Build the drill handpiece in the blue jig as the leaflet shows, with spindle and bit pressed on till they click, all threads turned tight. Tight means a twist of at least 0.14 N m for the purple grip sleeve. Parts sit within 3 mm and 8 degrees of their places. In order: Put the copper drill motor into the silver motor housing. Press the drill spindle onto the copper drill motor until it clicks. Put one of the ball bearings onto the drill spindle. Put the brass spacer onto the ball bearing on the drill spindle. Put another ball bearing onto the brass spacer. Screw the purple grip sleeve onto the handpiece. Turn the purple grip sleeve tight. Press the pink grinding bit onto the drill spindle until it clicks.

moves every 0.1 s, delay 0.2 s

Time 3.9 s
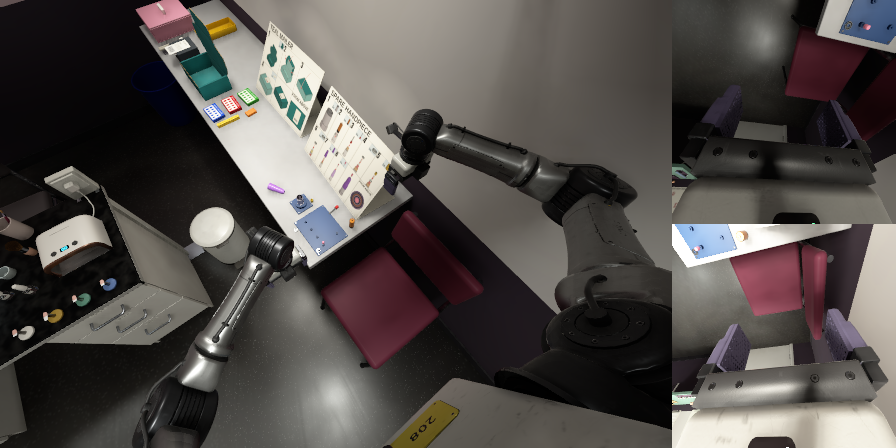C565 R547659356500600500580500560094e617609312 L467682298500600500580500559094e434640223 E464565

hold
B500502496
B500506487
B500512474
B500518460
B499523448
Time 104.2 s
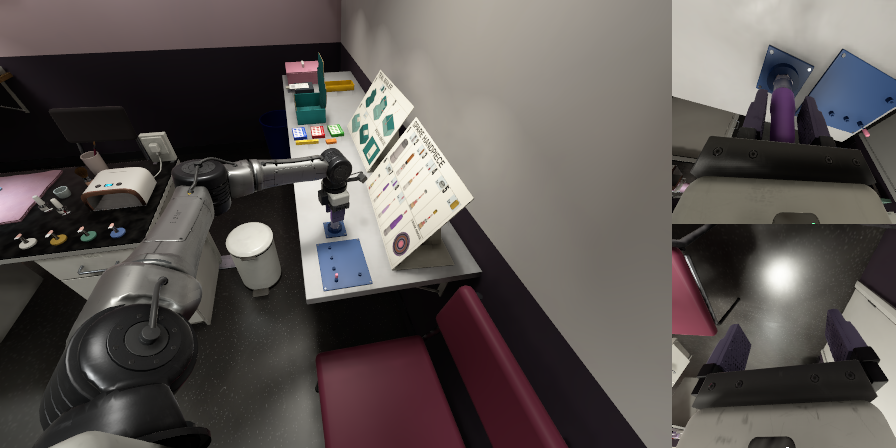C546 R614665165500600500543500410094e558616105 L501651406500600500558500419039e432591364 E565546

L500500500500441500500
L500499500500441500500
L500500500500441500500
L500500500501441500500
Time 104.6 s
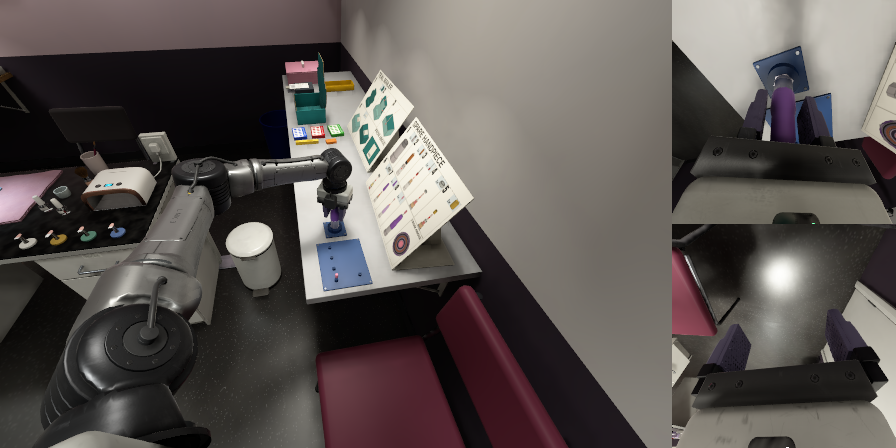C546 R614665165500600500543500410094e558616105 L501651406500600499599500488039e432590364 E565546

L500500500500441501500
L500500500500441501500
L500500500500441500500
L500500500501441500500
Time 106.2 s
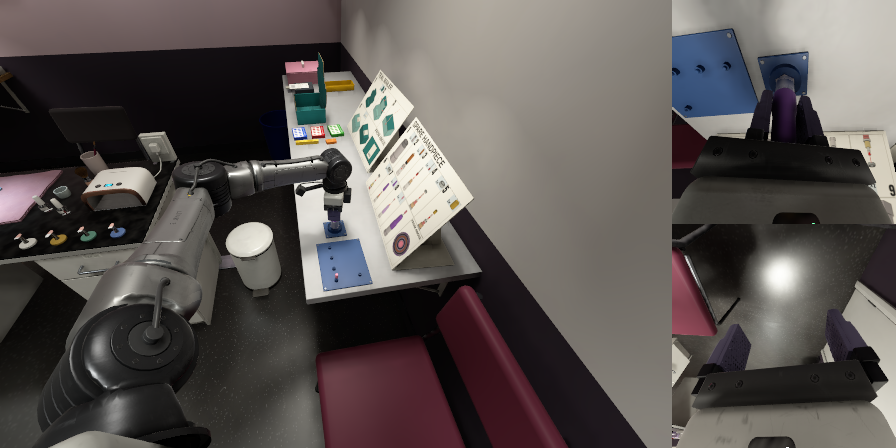C546 R614665165500600500543500410094e558616105 L501651406500600500511500599028e432592364 E565546

hold
L500500500500504500500
L500500500500523500500e501495501
L500500500500544500500
L500500500500556500500
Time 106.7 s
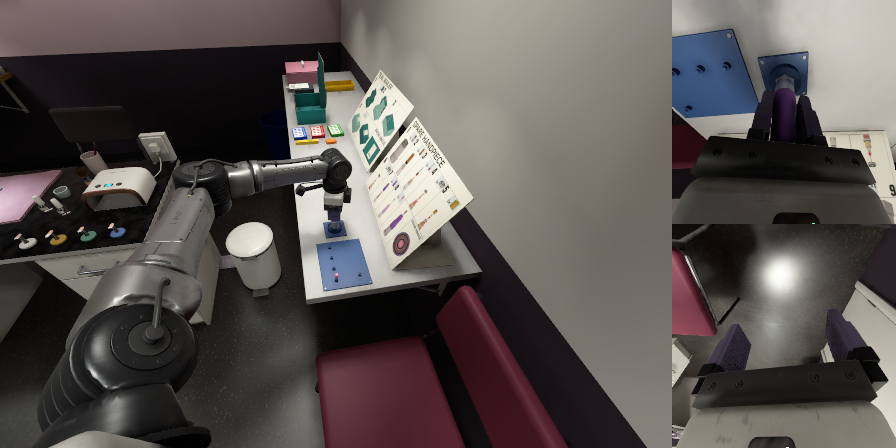C546 R614665165500600500543500410094e558616105 L501651406500600500516500599027e432591364 E565546

L500500500500559500500
L500500500500559499500
L500500500499559499500
L501500500499559500500
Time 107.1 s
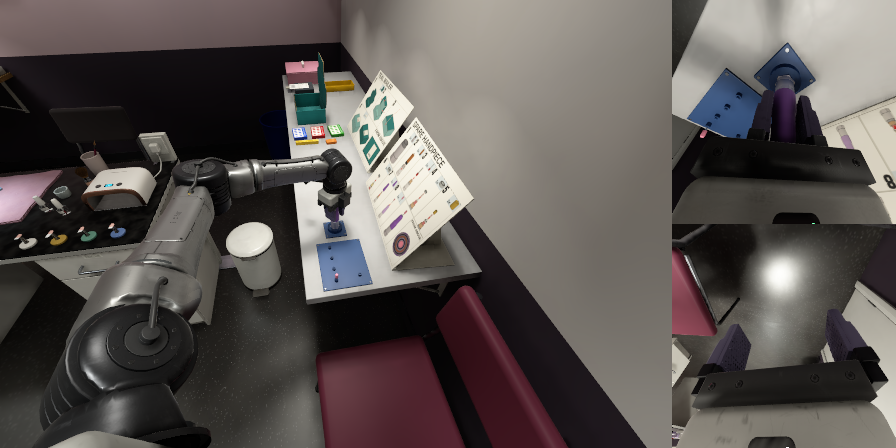C546 R614666165500600500543500410094e558617105 L500651406499600500581501559027e432591364 E565546

L501500500500559500500
L501500500500559499500
L501500500500559499500
L501500499499560499500
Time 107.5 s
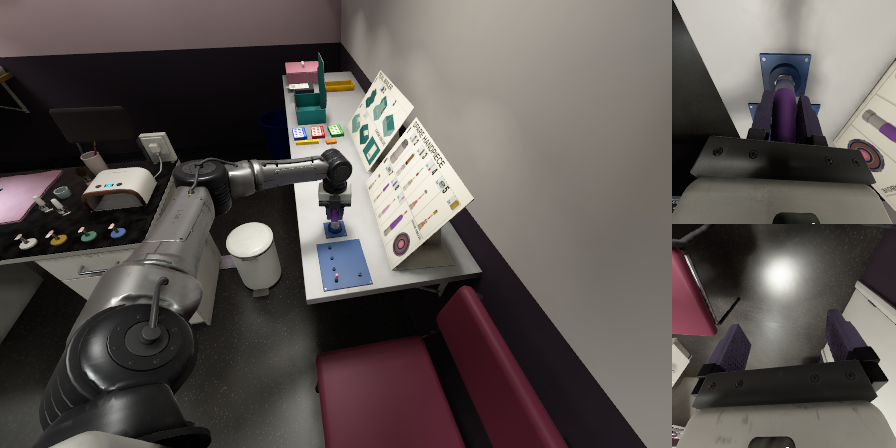C546 R614666165500600500543500410094e558617105 L500651406499600500598501480027e432591364 E565546

L501500499499560499500
L501500499499559499500
L501500499499559499500
L502500499499559500500e502495501
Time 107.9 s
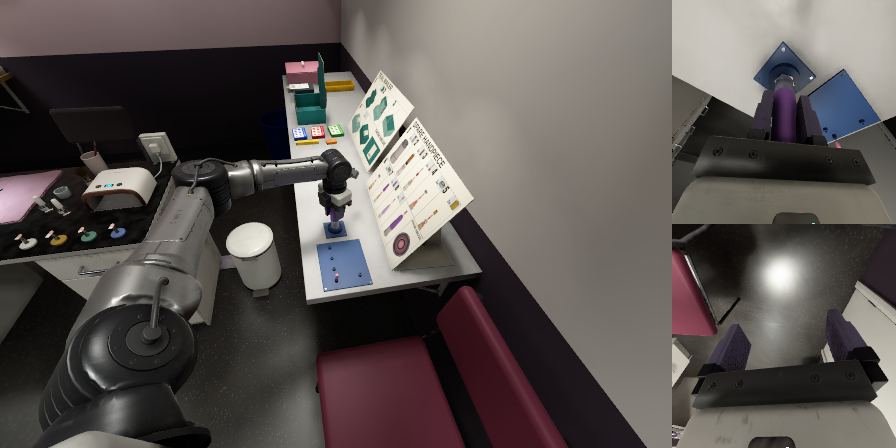C546 R614666165500600500543500410094e558617105 L500651406499600500551500414027e432591364 E565546

L502500499499559500500
L501500498499559499500
L501500498499559499500
L500500498499559500500
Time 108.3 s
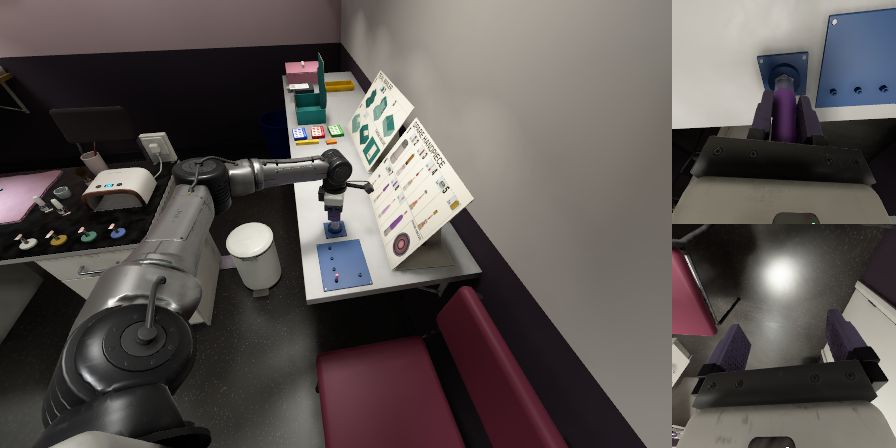C546 R614666165500600500543500410094e558617105 L500651406499600500471500404027e432590364 E565546

L500500498499560500500
L500500499499559500500
L500501499499559500500
L500501499499559500500
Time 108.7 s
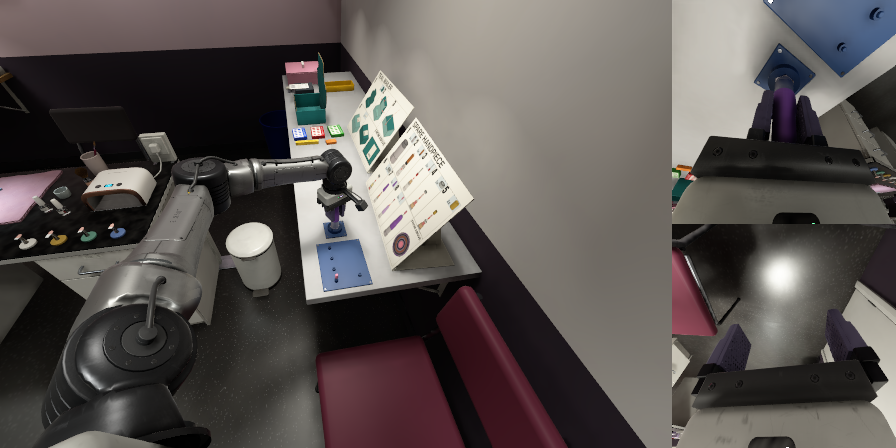C546 R614666165500600500543500410094e558617105 L501651406500600501414500448027e432590364 E565546

L500500499499559500500
L500500499499559500500
L500500499499556500500
L500500499500536500500
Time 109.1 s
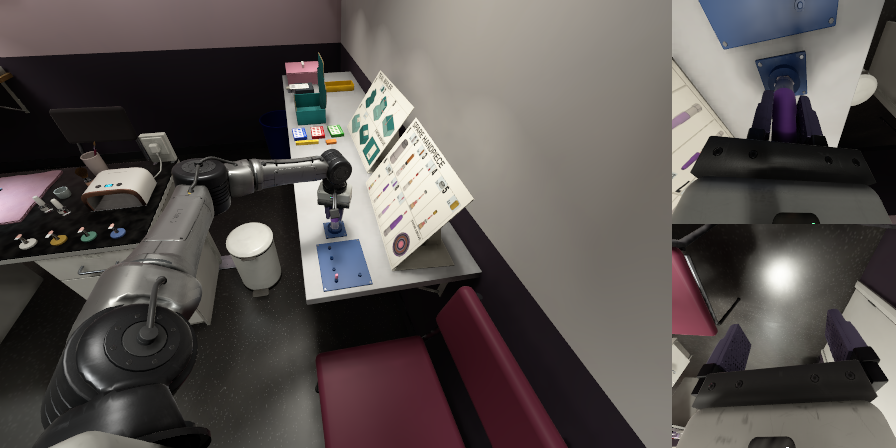C546 R614666165500600500543500410094e558617105 L501651406500600500408500538027e432590364 E565546

L500500499500515500500
hold
hold
L500500499499500500512
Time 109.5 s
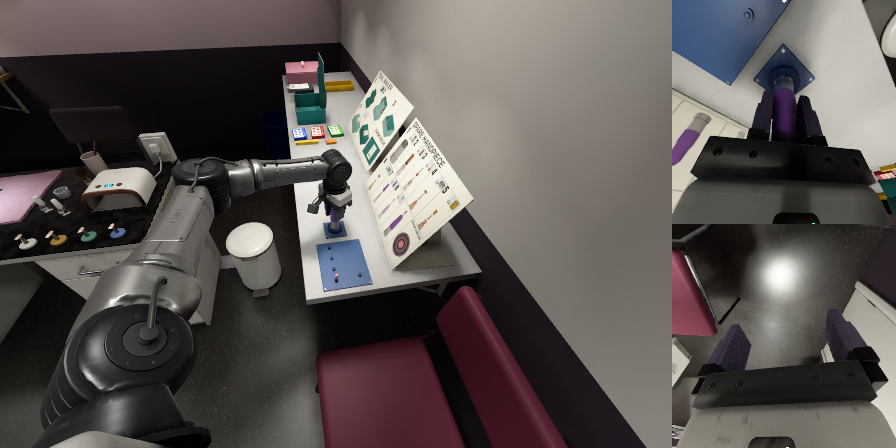C546 R614666165500600500543500410094e558617105 L501651406499600500432499573027e432590364 E565546

hold
hold
hold
hold
hold
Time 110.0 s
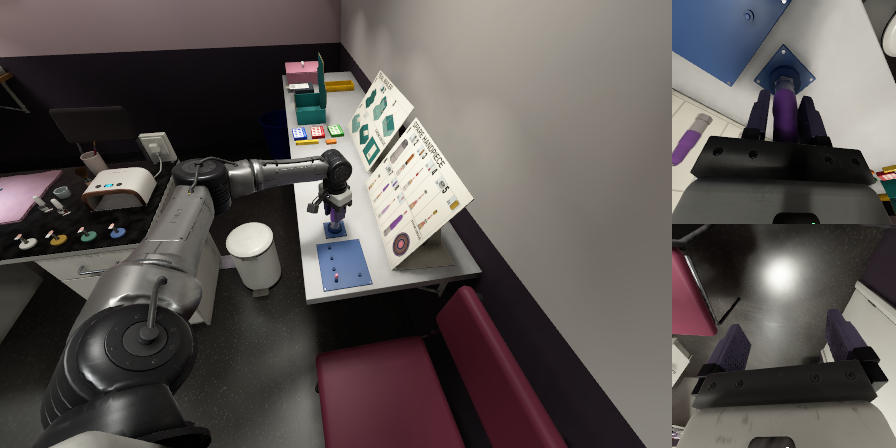C546 R614666165500600500543500410094e558617105 L501651406499600500432500573039e432590364 E565546

L500500501500496500500
L500500500500478500500
L500500500500458500500
L500500500500447500500
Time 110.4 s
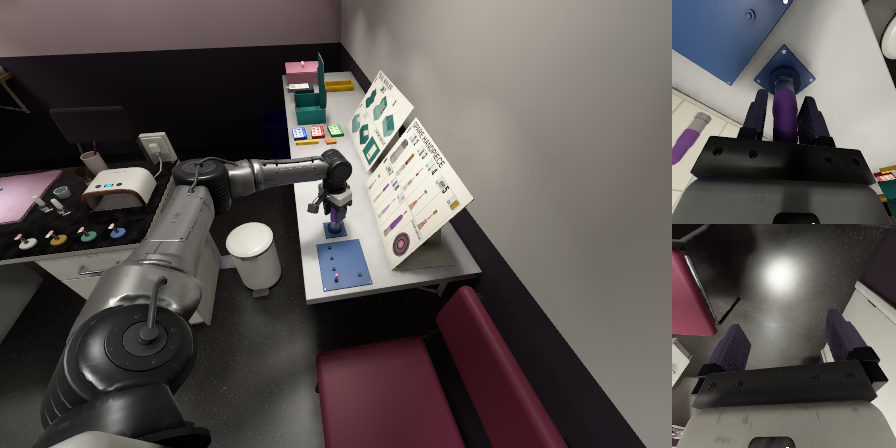C546 R614666165500600500543500410094e558617105 L501651406500600499424500565039e432590364 E565546

L500500500501445500500
L500500500501445500500e500496501
L500500500500445500500
L500499500500444500500
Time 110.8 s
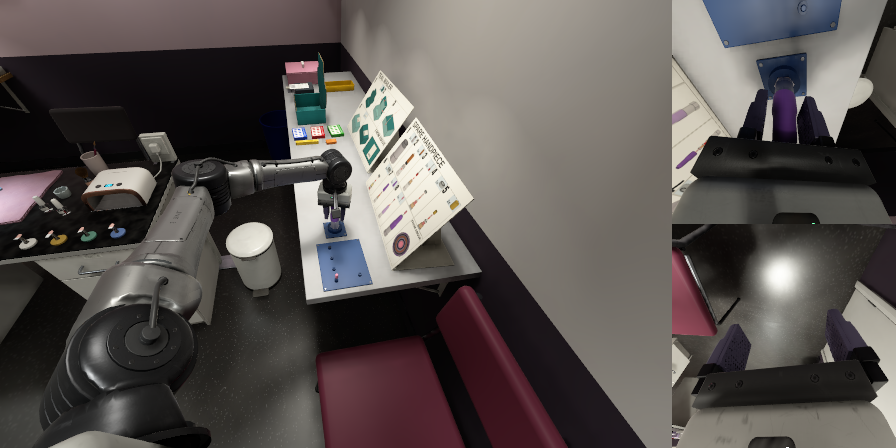C546 R614666165500600500543500410094e558617105 L501651406500600500400500505039e432591364 E565546

L500500500500444500500
L500501500500445500500
L500501500500445500500
L500500500500445501500
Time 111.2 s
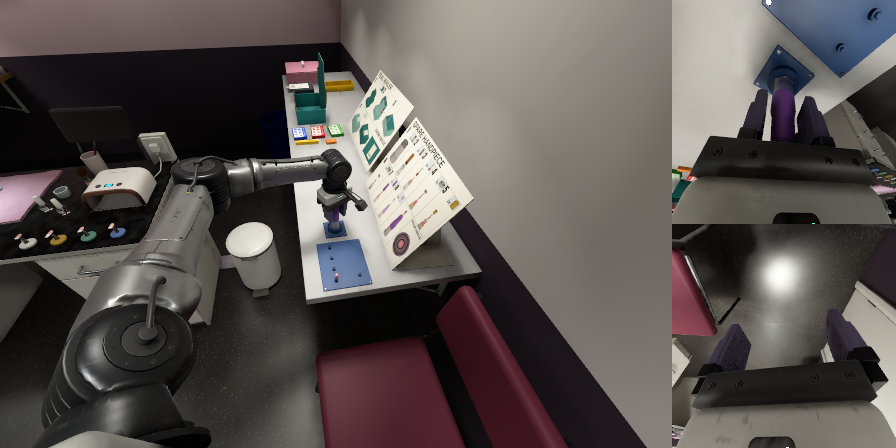C546 R614665165500600500543500410094e558616105 L501651406500600500426500433039e432590364 E565546

L500499500500444501500
L500500500500444500500
L500500500500445500500
L500500500500445500500
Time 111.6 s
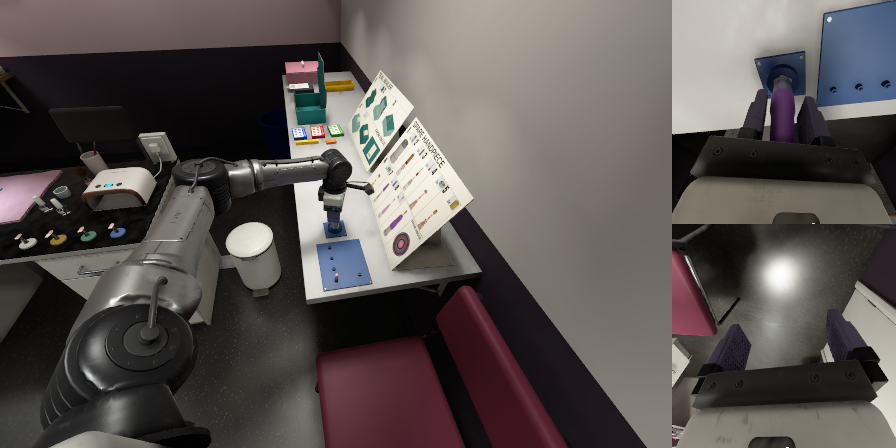C546 R614665165500600500543500410094e558616105 L501651406500600500505500400039e432590364 E565546

L500500500500444500500
L500500500500444500500
L500500500500445500500e499496500
L500500500500445500500
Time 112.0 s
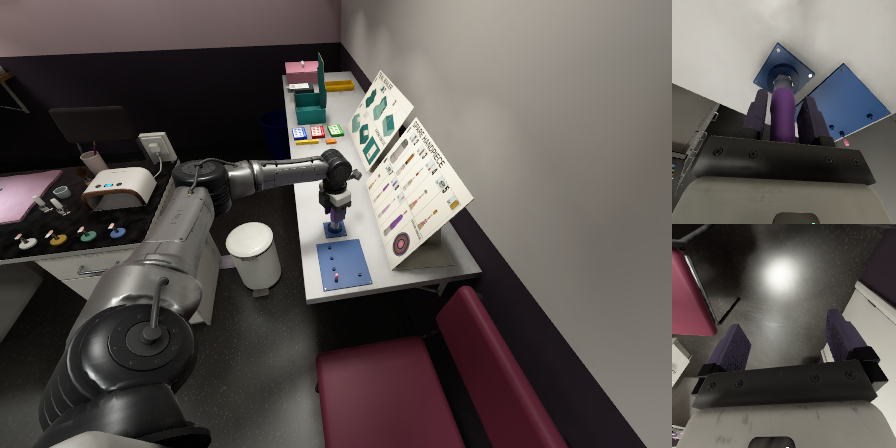C546 R614665165500600500543500410094e558616105 L501651406500600500574500433039e432591364 E565546

L500499500500445500500
L500500500500445501500
L500500500500445501500
L500500500500444500500
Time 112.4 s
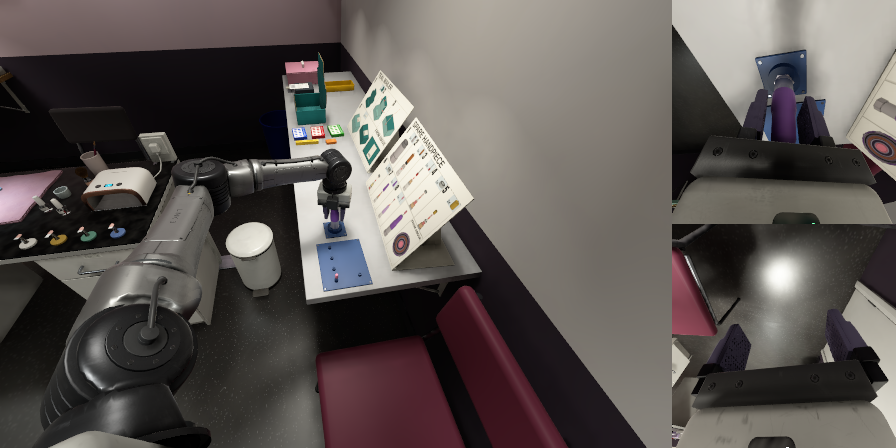C546 R614666165500600500543500410094e558617105 L500651406500600499600500504039e432590364 E565546

L500500500501444500500
L500500500501445500500
L500500500500448500500
L500500500500466500500
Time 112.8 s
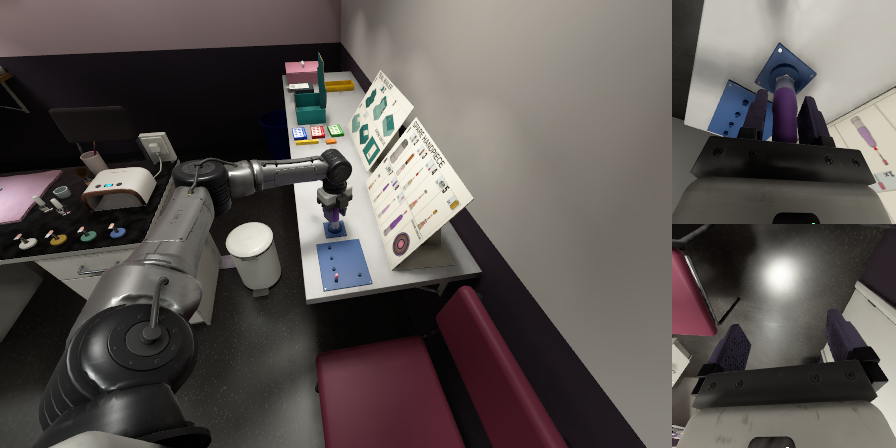C546 R614666165500600500543500410094e558617105 L501651406500600500568500573039e432591364 E565546

hold
hold
hold
L500500500500500500461
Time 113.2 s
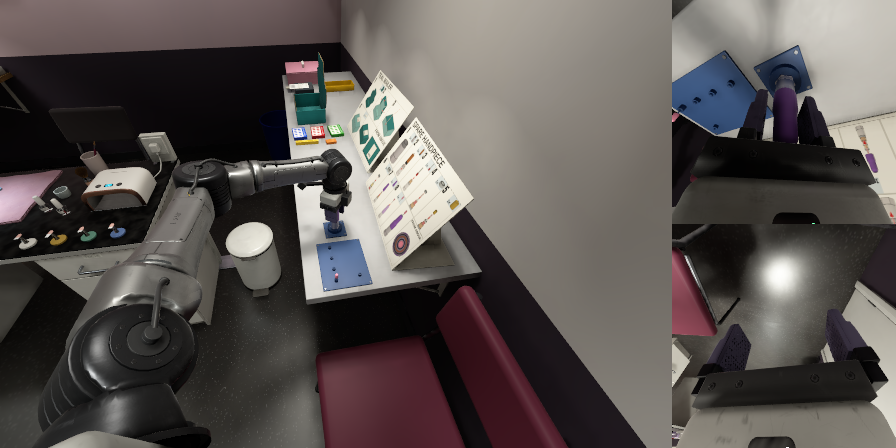C546 R614666165500600500543500410094e558617105 L501651406500600500543500590039e432591364 E565546

hold
hold
hold
hold
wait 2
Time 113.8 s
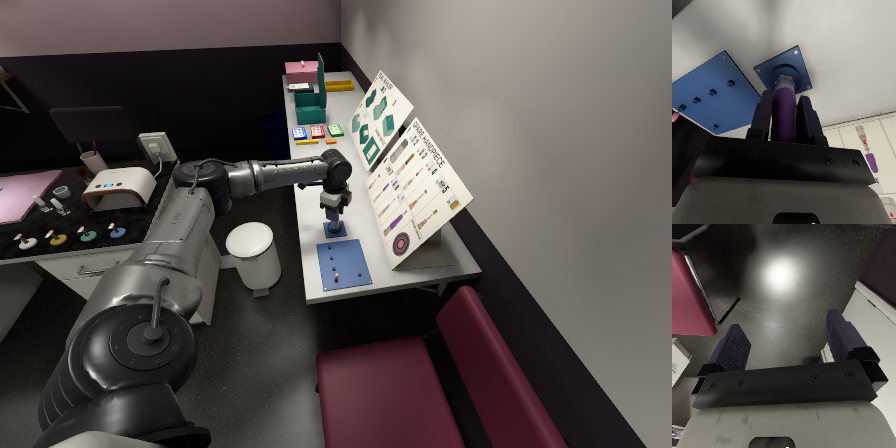C546 R614665165500600500543500410094e558617105 L501651406500600500543500590028e432591364 E565546

hold
L500500500500512500500
L500500500500533500500
L500500500500549500500
L500500500500554500500
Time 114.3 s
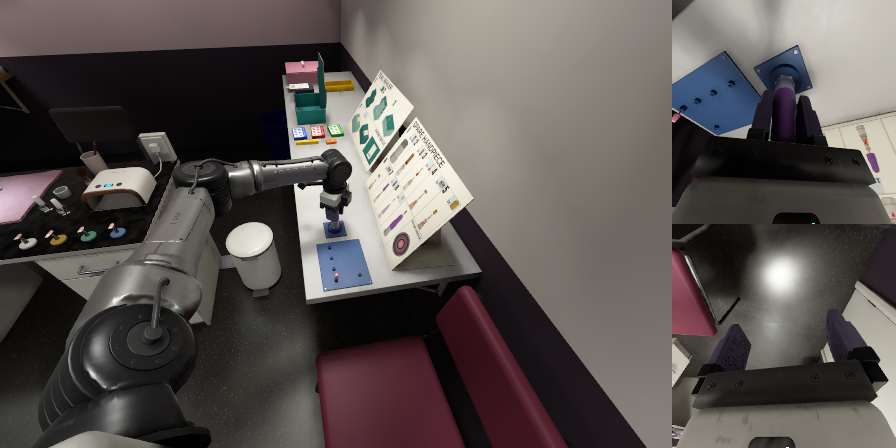C546 R614665165500600500543500410094e558617105 L501651406500600500553500585027e432591364 E565546

L500500500499555499500
L500500500499556499500e500495501
L501500500500556499500
L501500500500555500500
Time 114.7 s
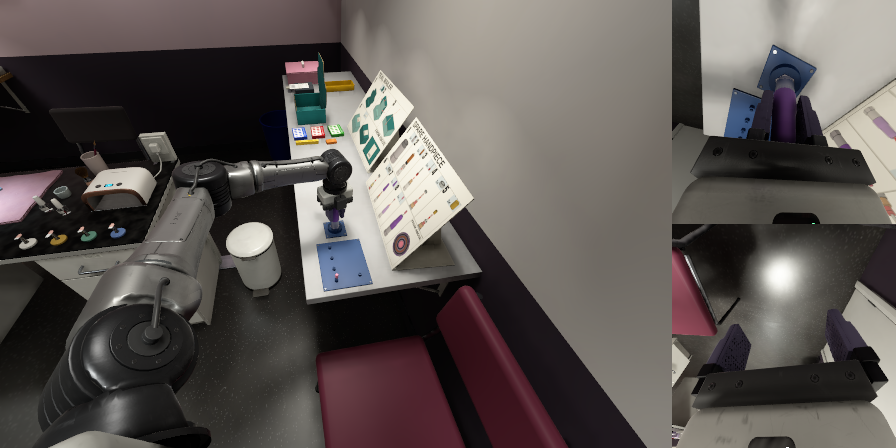C546 R614666165500600500543500410094e558617105 L500651406500600500597500525027e432591364 E565546

L501500500500555500500
L501500499499556499500
L501500499499556499500
L501500499499555499500
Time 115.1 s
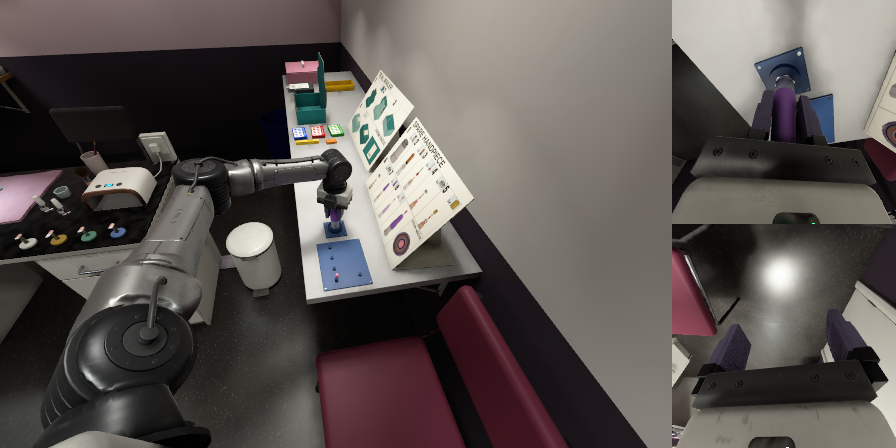C546 R614665165500600500543500410094e558616105 L500651406499600500586501450027e432590364 E565546

L502500499499555500500
L502500499499556500500
L501500498499556500500
L501500498499556499500
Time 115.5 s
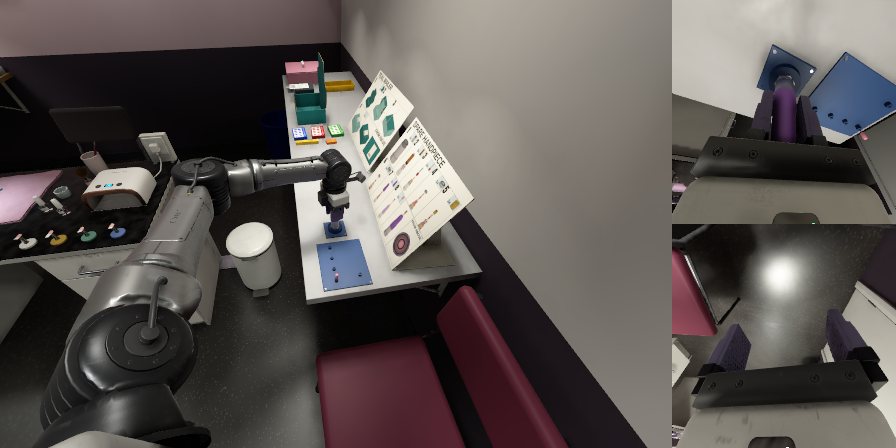C546 R614665165500600500543500410094e558616105 L500651406499600500526501403027e432591364 E565546

L501500498499555499500
L500500498499555500500
L500501499499555500500
L500501499499556500500e502498501
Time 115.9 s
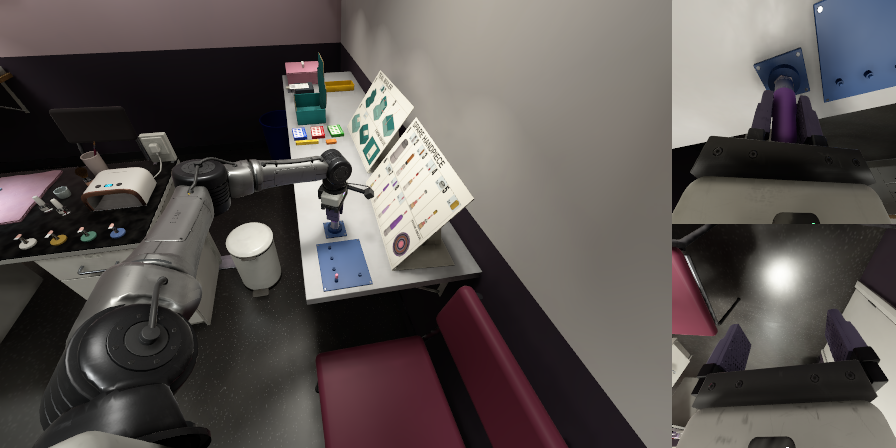C546 R614665165500600500543500410094e558616105 L501651406500600500450500413027e432591364 E565546

L500501499499556500500
L500500499500556500500
L500500499500555500500
L500500499499555500500
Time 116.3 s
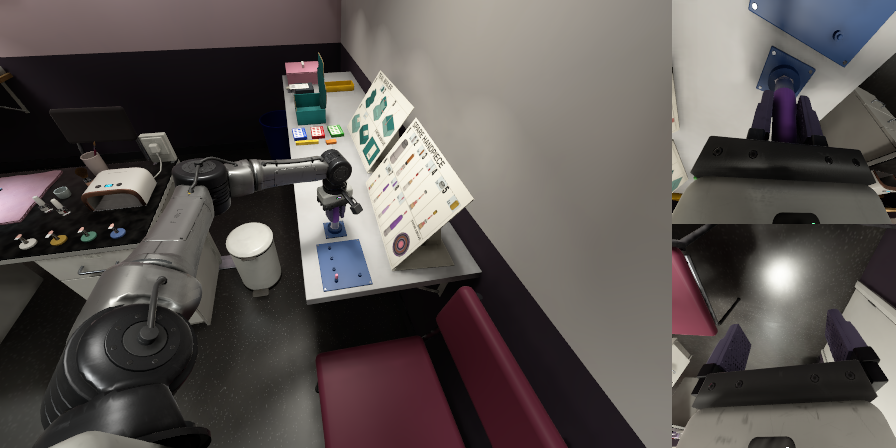C546 R614666165500600500543500410094e558617105 L501651406500600500403500474027e432590364 E565546

L500500499499556500500
L500500499499556500500
L500500500500545500500
L501500500500524499500
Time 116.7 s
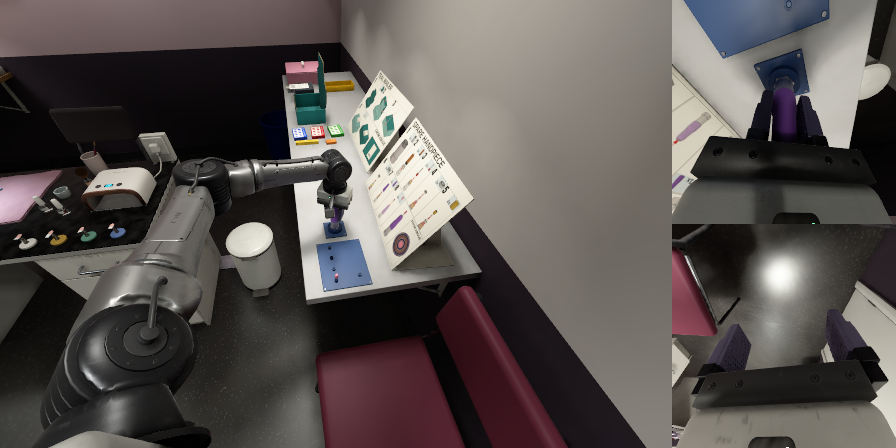C546 R614666165500600500543500410094e558617105 L500652406499600499413500549028e432590364 E565546

L501500500500508499500
hold
hold
L500500499500502500512
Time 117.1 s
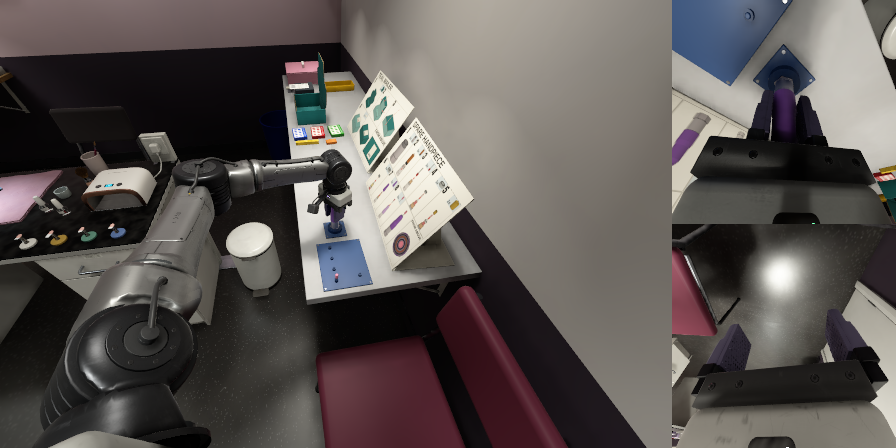C546 R614666165500600500543500410094e558617105 L500652406500600500431500572027e432590364 E565546

hold
hold
hold
hold
L500500500
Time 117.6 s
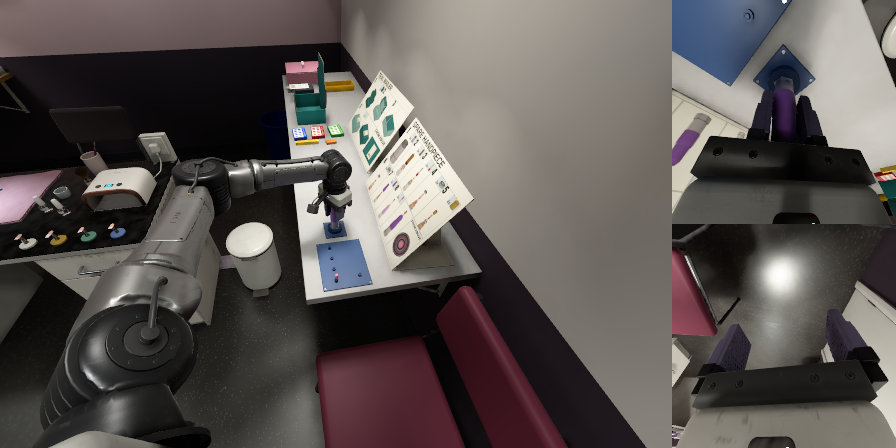C546 R614666165500600500543500410094e558617105 L500652406500600500431500573030e432590364 E565546

L500500501500500500500
hold
L500495500
L500486500
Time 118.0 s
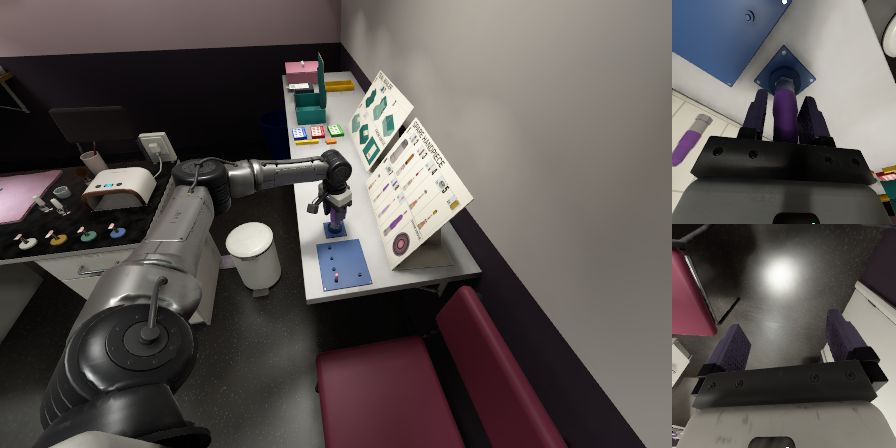C546 R614666165500600500543500410094e558617105 L500652406500600500432500573039e432591364 E565546

L500476500500499500500
L500469500500498500500
L500462496500490500500
L501453489500477500500
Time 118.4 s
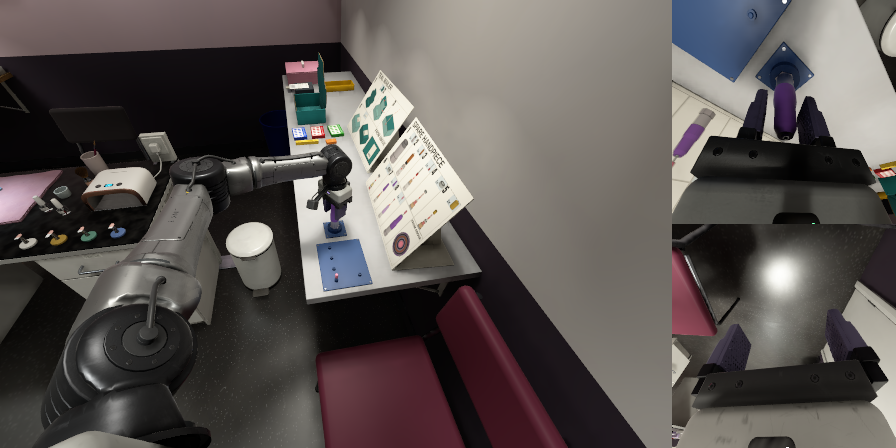C546 R614666165500600500543500410094e558617105 L501645406500600500431500573039e431588364 E565546

L502454477500467500500
L502464464500463500500
L502481453500462500500
L503498448499462500500
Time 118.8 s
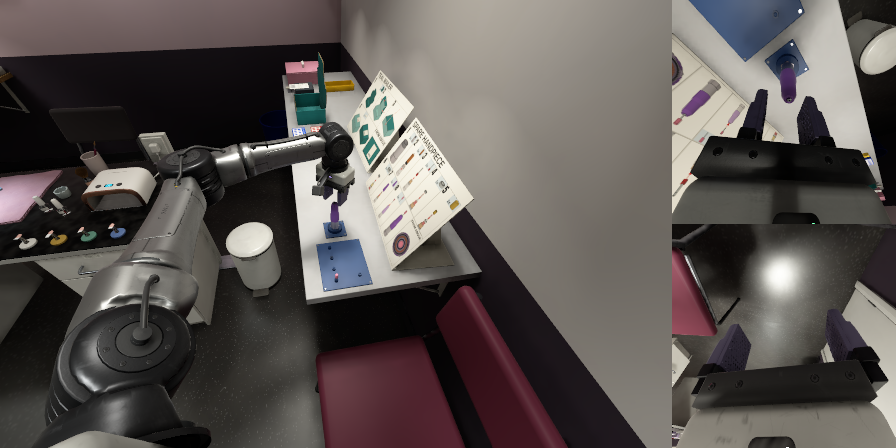C546 R614666165500600500543500410094e558617105 L501627400500600500411500546039e427582364 E565546

L503511447499462500500
L503520448499461500500
L503525449499461501500
L503530451499461501500
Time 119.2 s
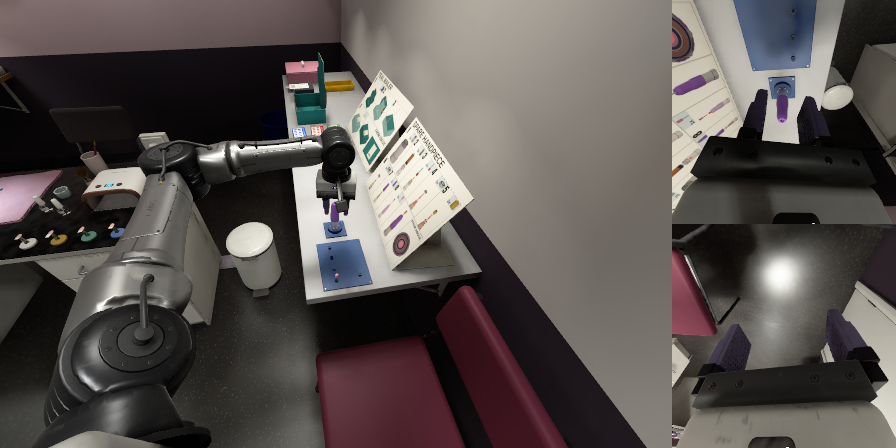C546 R614666165500600500543500410094e558617105 L502627379500600501400500494039e422580363 E565546

L503532456499466500500
L502533461499472499500
L501531470500482500500
L501527480500491500500e507508501
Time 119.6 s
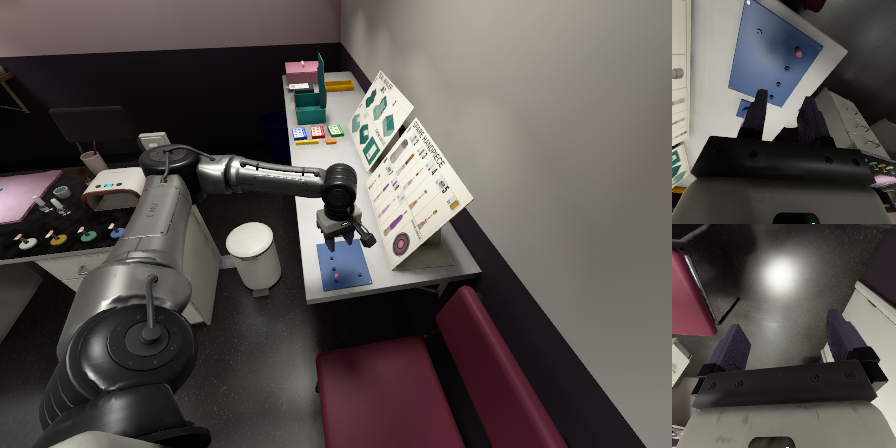C546 R614666165500600500543500410094e558617105 L504639360500600500416500446039e423583363 E565546

L501522489e505505501
L500516496
L499511499
hold
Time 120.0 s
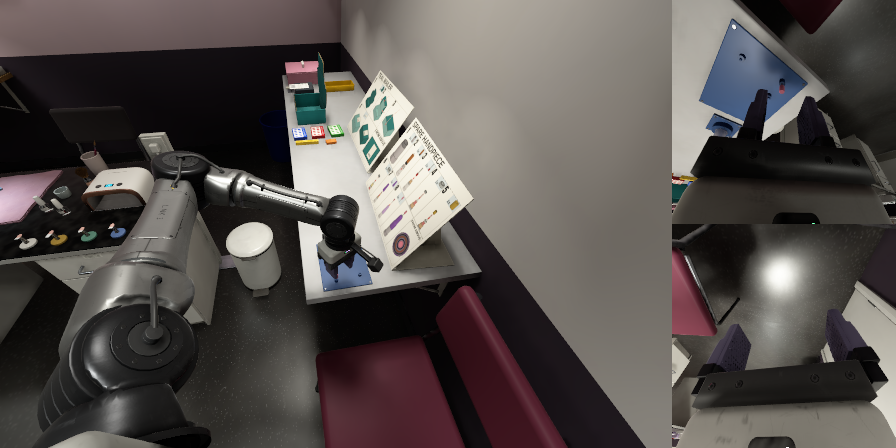C546 R614666165500600500543500410094e558617105 L504649353500600500423500436039e425586363 E565546

hold
hold
L501507501500500500487
L502515502
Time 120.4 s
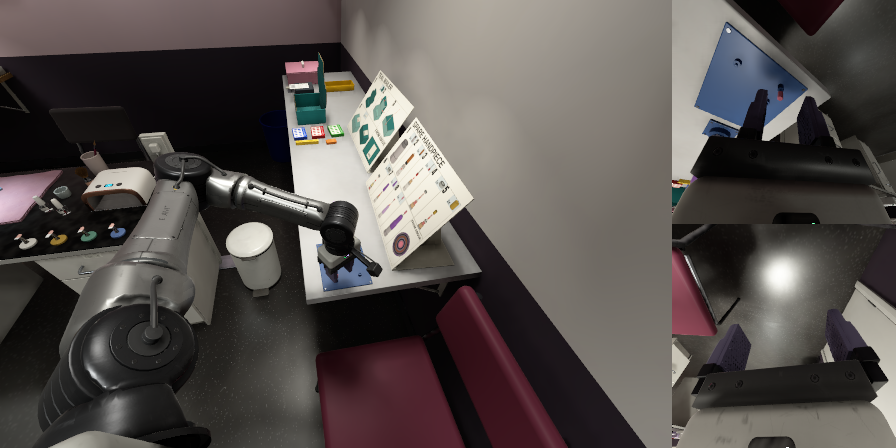C546 R614666165500600500543500410094e558617105 L504651353500600500423500436039e425586363 E565546

L502520501
L501519501
L500515500
L500510500
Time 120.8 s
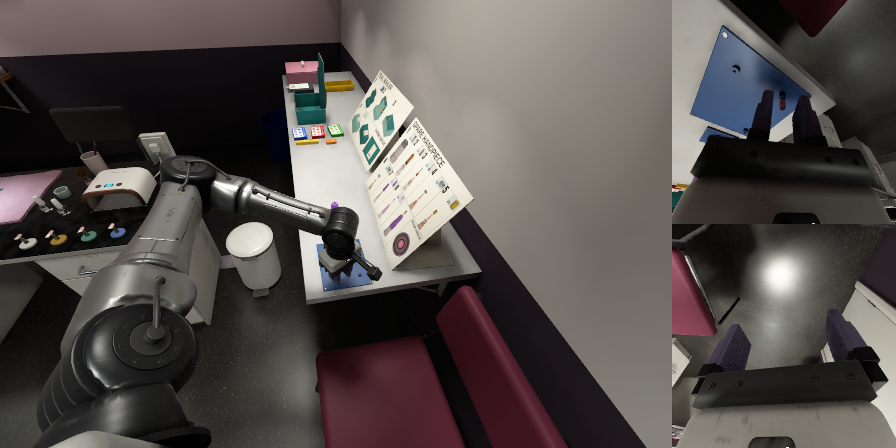C546 R614666165500600500543500410094e558617105 L504657353500600500423500436026e426588363 E565546

L500505500
hold
hold
hold
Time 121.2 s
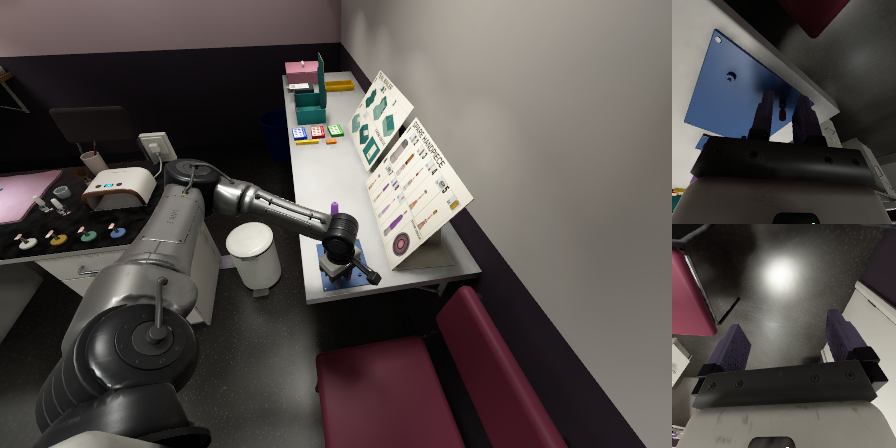C546 R614666165500600500543500410094e558617105 L504661353500600500423500436026e427590363 E565546

L500500500500500500474
hold
hold
hold
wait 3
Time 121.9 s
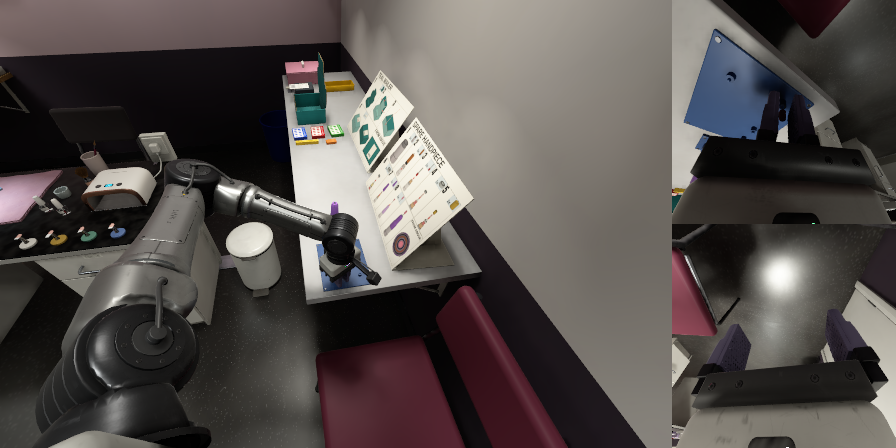C546 R614666165500600500543500410094e558617105 L504661353500600500423500436008e427590363 E565546

hold
L500495500
L500485501
L500475509500502500500
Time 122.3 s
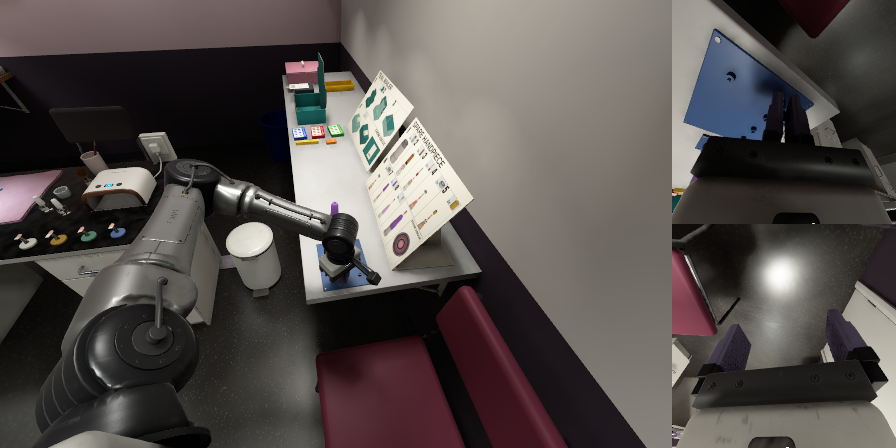C546 R614666165500600500543500410094e558617105 L504660353500600500423500436007e427590363 E565546

L499469523500505500500
L498466538500509500500
L497464548499513500500
L497464553499516500500
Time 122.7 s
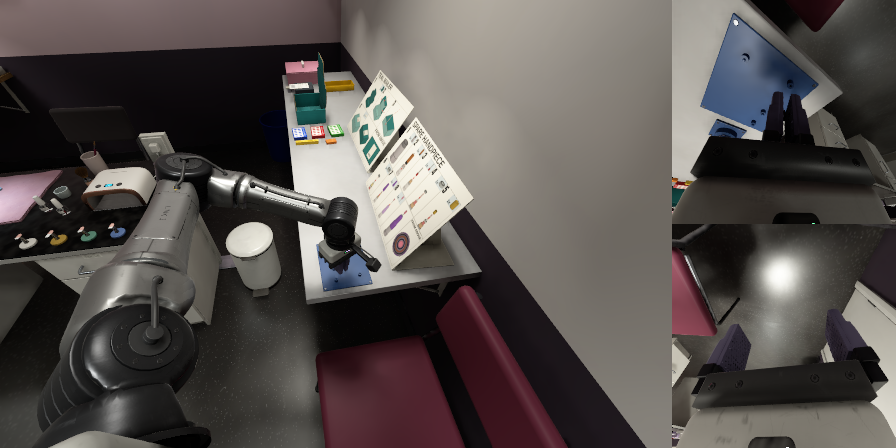C546 R614666165500600500543500410094e558617105 L504650359500600500420500440007e425586363 E565546

L497464555500517500500
L498467554500516500500
L498470550500515500500
L498475544500512500500
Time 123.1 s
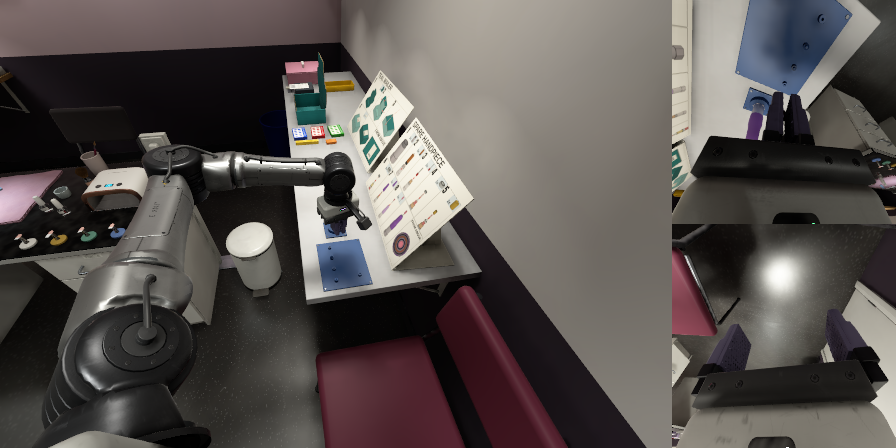C546 R614666165500600500543500410094e558617105 L503634383500600498408499461007e424582363 E565546

L498480536500508500500
L499487528500505500500
L499492522
L500498515
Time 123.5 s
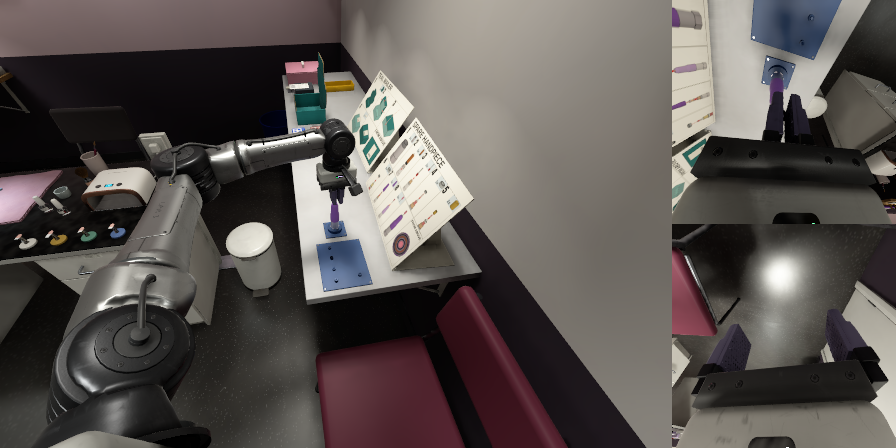C546 R614666165500600500543500410094e558617105 L502626398500600497404499473007e427583364 E565546

L500505507
L500507502
hold
hold
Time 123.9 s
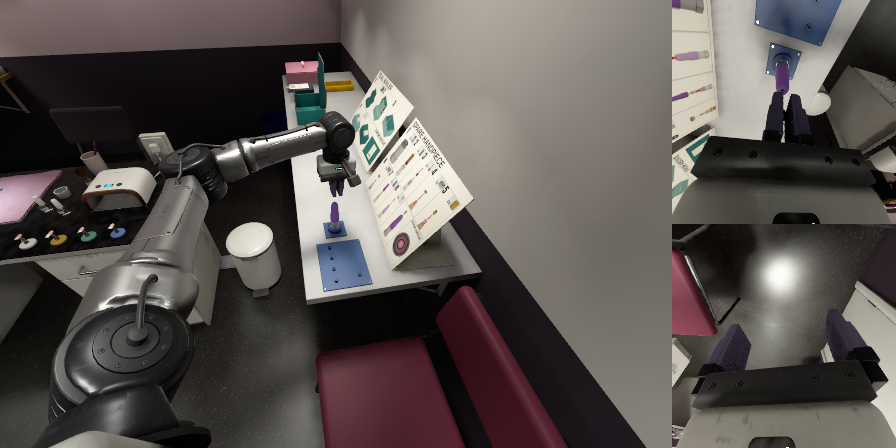C546 R614666165500600500543500410094e558617105 L501626403500600498403500474007e430584364 E565546

hold
L499506501
L499511501499500499500
L499511501
L500508500499500500500
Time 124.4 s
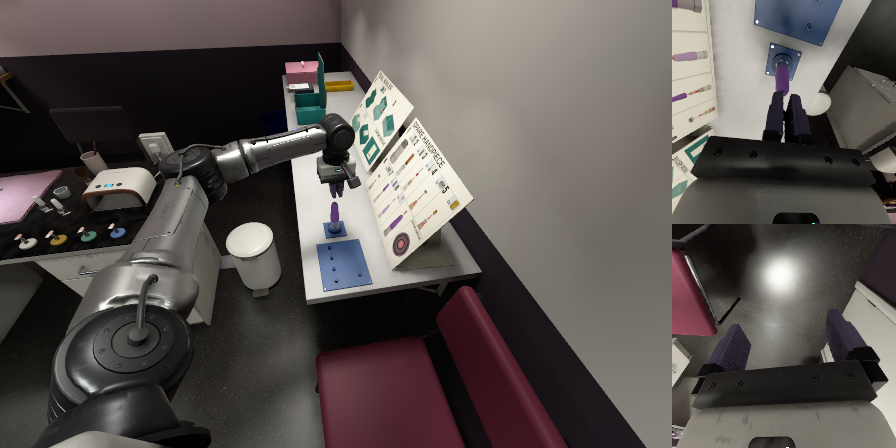C546 R614666165500600500543500410094e558617105 L501628403500600498404500474007e430584364 E565546

L500507500
L500506500
L500505500
L500505500
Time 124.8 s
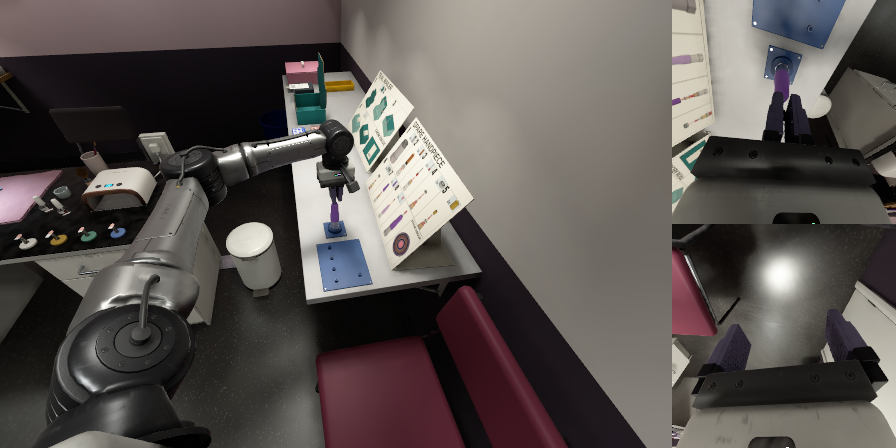C546 R614666165500600500543500410094e558617105 L501631403501600496404500474007e430585364 E565546

hold
hold
hold
L500505499
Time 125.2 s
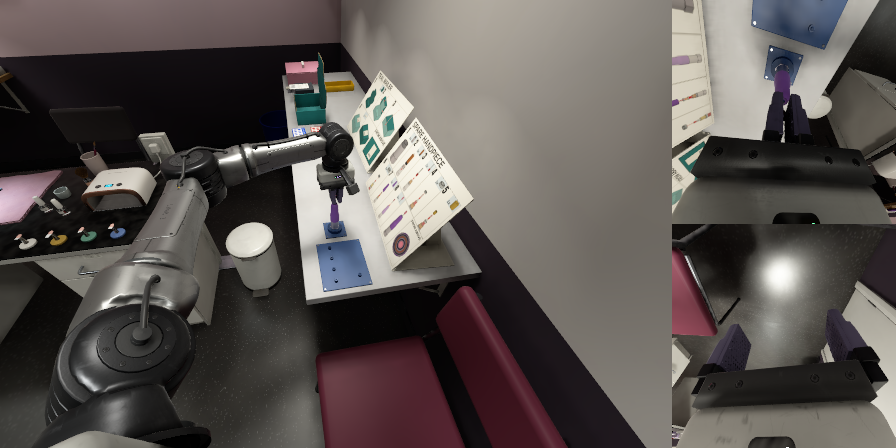C546 R614666165500600500543500410094e558617105 L501632403501600497404500474007e430585364 E565546

L500507499
L500508499
L500509499
L499510498
L499510498
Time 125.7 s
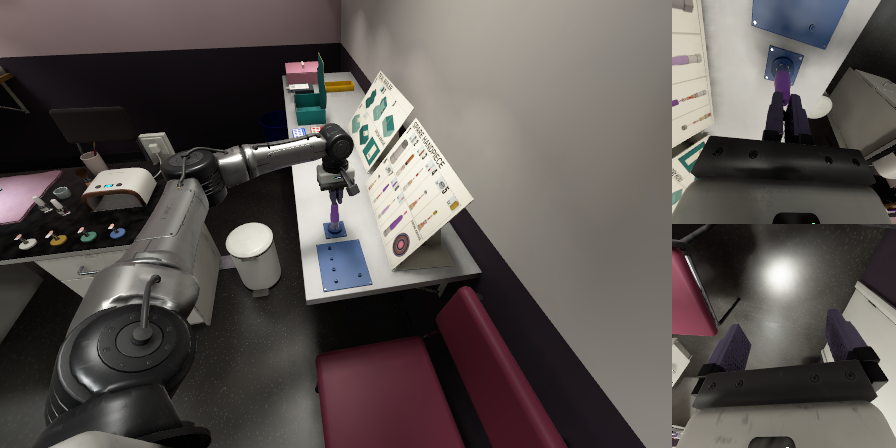C546 R614666165500600500543500410094e558617105 L501633404501600497404500474007e430586364 E565546

L500507499
L500506499
L500503498
L499501498
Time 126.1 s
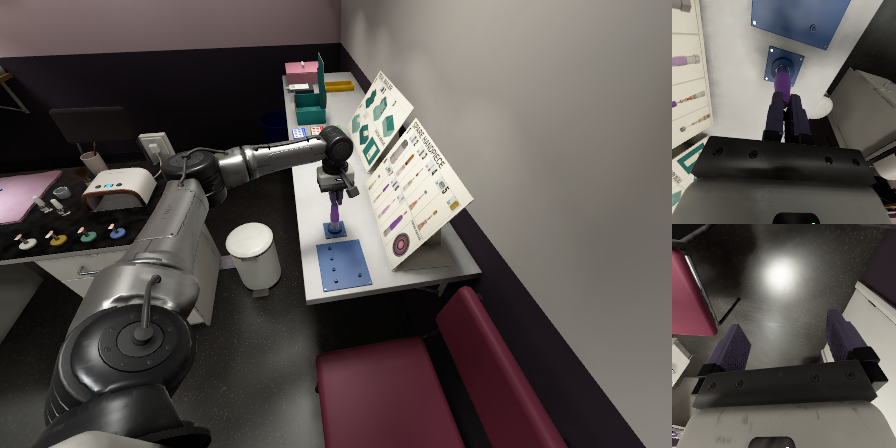C546 R614666165500600500543500410094e558617105 L501634404501600497404500474007e430586364 E565546

L499499499
L500497500
hold
hold
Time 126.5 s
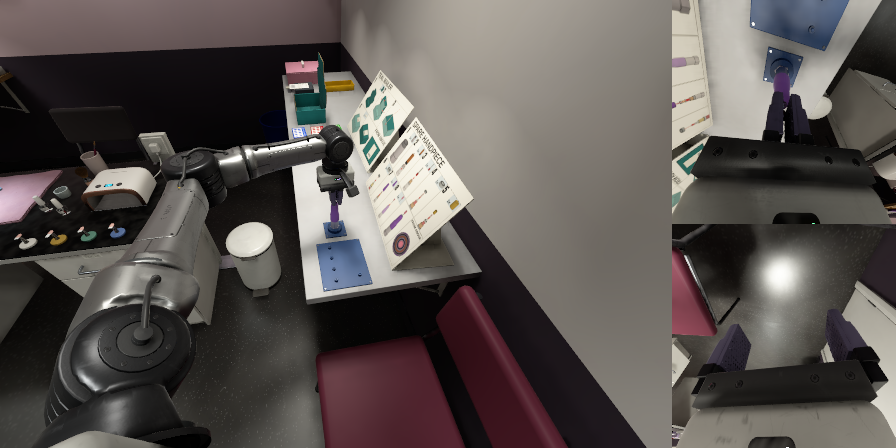C546 R614666165500600500543500410094e558617105 L501634403500600496403500474007e430586364 E565546

L500501500
L500503500
hold
L500501500
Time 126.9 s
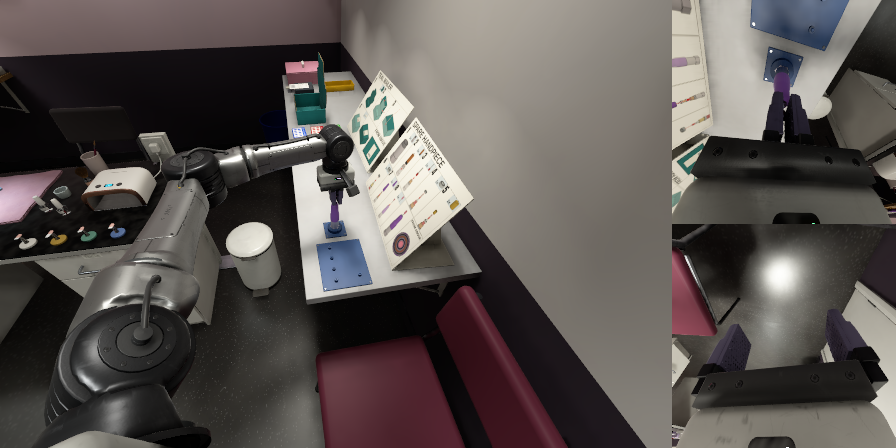C546 R614666165500600500543500410094e558617105 L501634403501600496404500474007e430586364 E565546

hold
hold
L500501500500500500533
hold
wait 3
